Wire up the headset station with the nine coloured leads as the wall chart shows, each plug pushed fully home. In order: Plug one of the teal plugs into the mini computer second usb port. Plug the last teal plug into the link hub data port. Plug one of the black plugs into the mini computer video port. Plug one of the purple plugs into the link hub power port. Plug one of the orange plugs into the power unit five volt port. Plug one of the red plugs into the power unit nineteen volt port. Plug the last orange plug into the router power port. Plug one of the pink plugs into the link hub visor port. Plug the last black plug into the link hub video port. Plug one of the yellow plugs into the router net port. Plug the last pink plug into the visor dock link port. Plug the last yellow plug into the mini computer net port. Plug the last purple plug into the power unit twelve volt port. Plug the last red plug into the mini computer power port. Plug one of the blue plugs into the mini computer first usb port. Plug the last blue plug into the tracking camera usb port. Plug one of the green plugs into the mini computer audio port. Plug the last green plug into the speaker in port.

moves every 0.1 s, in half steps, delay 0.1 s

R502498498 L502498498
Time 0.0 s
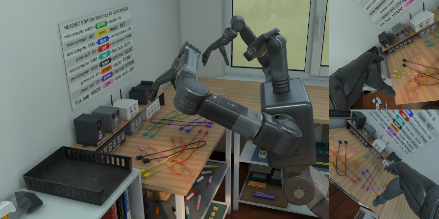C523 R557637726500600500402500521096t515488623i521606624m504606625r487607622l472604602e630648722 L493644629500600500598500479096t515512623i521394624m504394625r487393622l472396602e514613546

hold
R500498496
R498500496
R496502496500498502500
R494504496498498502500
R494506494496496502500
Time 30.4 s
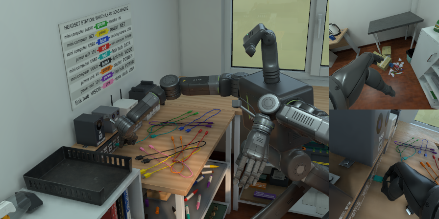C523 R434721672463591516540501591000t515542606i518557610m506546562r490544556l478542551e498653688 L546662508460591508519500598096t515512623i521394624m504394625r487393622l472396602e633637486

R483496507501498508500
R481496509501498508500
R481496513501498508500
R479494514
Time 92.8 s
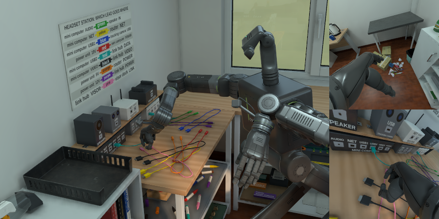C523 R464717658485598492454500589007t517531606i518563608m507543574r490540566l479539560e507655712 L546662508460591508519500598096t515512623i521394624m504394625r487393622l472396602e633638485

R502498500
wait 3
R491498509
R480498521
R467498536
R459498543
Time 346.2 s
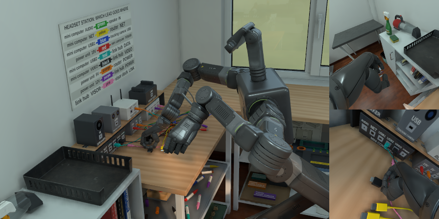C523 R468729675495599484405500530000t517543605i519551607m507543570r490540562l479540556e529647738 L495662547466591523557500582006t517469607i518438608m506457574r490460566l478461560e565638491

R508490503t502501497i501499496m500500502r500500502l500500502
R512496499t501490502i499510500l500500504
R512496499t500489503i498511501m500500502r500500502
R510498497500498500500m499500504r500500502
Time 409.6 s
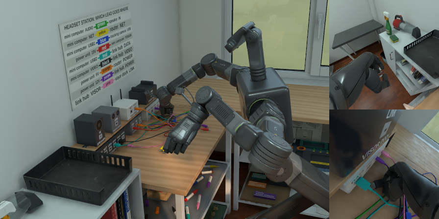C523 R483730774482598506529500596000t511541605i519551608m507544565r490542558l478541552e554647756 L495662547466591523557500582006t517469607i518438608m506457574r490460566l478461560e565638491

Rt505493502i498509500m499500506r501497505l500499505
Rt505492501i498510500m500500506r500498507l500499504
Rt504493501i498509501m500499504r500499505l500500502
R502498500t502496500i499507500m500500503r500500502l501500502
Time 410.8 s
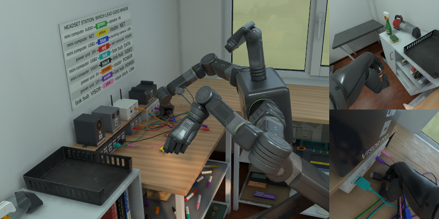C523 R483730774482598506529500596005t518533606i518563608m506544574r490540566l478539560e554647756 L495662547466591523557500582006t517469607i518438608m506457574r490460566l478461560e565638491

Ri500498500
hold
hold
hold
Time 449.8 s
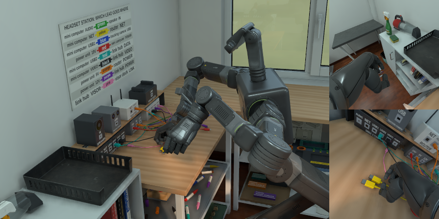C523 R486727677493599484409500541003t518534606i518560607m507543574r490540566l479539560e534648743 L495662547466591523557500582006t517469607i518438608m506457574r490460566l478461560e565638491

R500516496
R500508500
hold
R502500502t500499500
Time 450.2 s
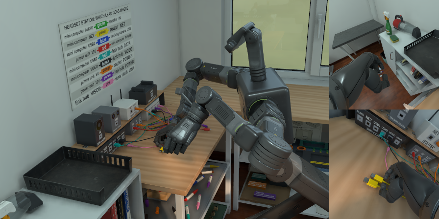C523 R485730676493599484409500541003t518533606i518561607m507543574r490540566l479539560e533649742 L495662547466591523557500582006t517469607i518438608m506457574r490460566l478461560e565638491

Rt499505500i500496500
hold
Ri500495500
Rt500502500i500495500
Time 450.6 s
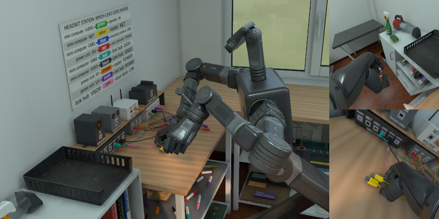C523 R486730676493599484409500541000t517537606i518557608m507543574r490540566l479539560e533649742 L495662547466591523557500582006t517469607i518438608m506457574r490460566l478461560e565638491

hold
Rt501502498i501495498r500500499l500500499
Rt502515490i503484489m500500498r500500497l500500498
Rt504525481i506476480m500500497l501500497
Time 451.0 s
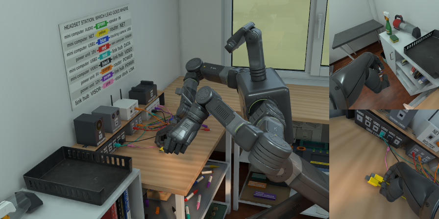C523 R485730677493599484409500541000t518538605i519554607m507543574r490540565l479539559e533649742 L495662547466591523557500582006t517469607i518438608m506457574r490460566l478461560e565638491

Rt504528478i506475477m500500497r500500497
Ri506475478m500500497r500500497l501501497
Rm500500497r500500497
Rm500500497r500500497l500500498
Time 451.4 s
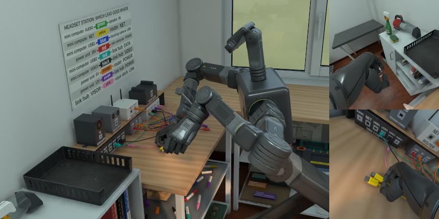C523 R486730677493599484409500541000t518539605i519553607m507543570r490540561l479540555e533649742 L495662547466591523557500582006t517469607i518438608m506457574r490460566l478461560e565638491

Rt505528477i507474477m500500497r500500497l500500498
hold
Rm500500497r500501497l500501498
hold
R500500502
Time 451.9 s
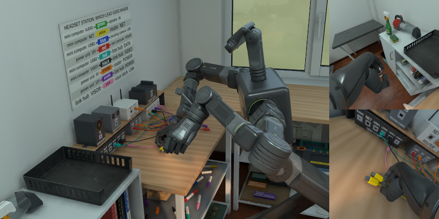C523 R486730677493599484409500541000t518540606i519553608m507543565r490541558l479541553e533649742 L495662547466591523557500582006t517469607i518438608m506457574r490460566l478461560e565638491

Ri507473476m500501498r499501499l500501498
hold
hold
R500494500m500501499r500502499
R500486500
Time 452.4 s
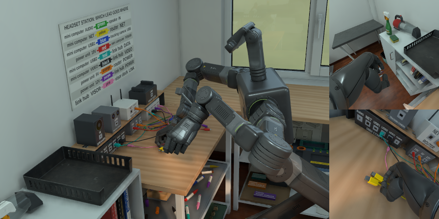C523 R485730677493599484409500541000t518540606i519553608m507544563r490541557l478542551e533649742 L495662547466591523557500582006t517469607i518438608m506457574r490460566l478461560e565638491

R500474500
R502466502
R502456504500504500500
R500452506498512500500
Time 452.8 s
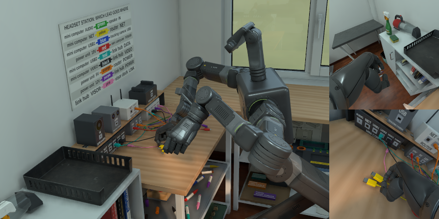C523 R485725677493599484409500541000t518540606i519553608m507545563r490543556l478542551e534646743 L495662547466591523557500582006t517469607i518438608m506457574r490460566l478461560e565638491

R497448512498522502500
R495450518496530502500
R494452522496536504500
R492458525496538504500
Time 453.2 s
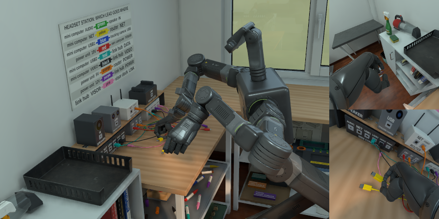C523 R484715679490598484417500555000t518540606i519553608m507545563r490543556l478542551e535642744 L495662547466591523557500582006t517469607i518438608m506457574r490460566l478461560e565638491

R492466527498540504500
R490468527496540504500e494484494
R490474527496540504500
R488476529498540504500
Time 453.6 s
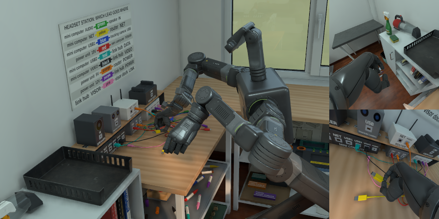C523 R482708684483597485435500576000t518540606i519553608m507545563r490543556l478542551e534639743 L495662547466591523557500582006t517469607i518438608m506457574r490460566l478461560e565638491

R488478529498540504500
R488478527498538504500
R490482529498538504500
R488482529498540504500
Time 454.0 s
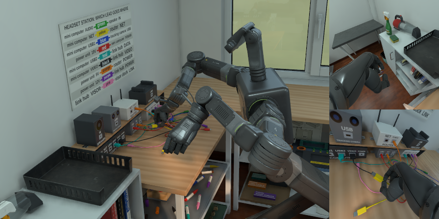C523 R479704690477597488457501590000t518540606i519553608m507545563r490543556l478542551e533639741 L495662547466591523557500582006t517469607i518438608m506457574r490460566l478461560e565638491

R486486529498540504500
R486486529500540506500
R486488531500540506500
R484488531500540506500e489496489
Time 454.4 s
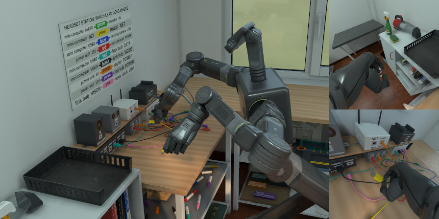C523 R476702695472596493480501598000t518540606i519553608m507545563r490543556l478542551e531639740 L495662547466591523557500582006t517469607i518438608m506457574r490460566l478461560e565638491

R482490533500540506500e485484481
R480490533502540506500e485476481
R479490535502538504500e486474479
R477494534500538504500e486478479
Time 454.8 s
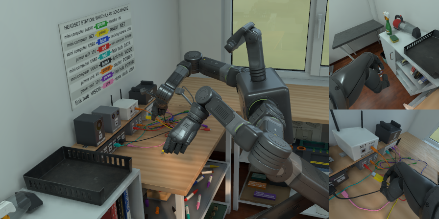C523 R472700703467594503511501599000t518540606i519553608m507545563r490543556l478542551e528636736 L495662547466591523557500582006t517469607i518438608m506457574r490460566l478461560e565638491

R473494538500540506500e486484479
R469498538502538506500e482502479
R463504539502534504500e480512478
R459508539502526504500
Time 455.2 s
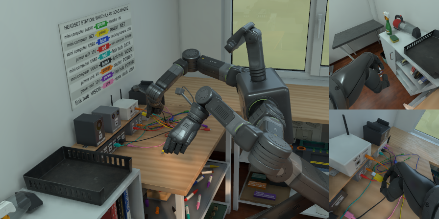C523 R465700710466593512537501593000t518540606i519553608m507545563r490543556l478542551e525635732 L495662547466591523557500582006t517469607i518438608m506457574r490460566l478461560e565638491

R459510533502516502500
R464512525
R475508514
R487502509
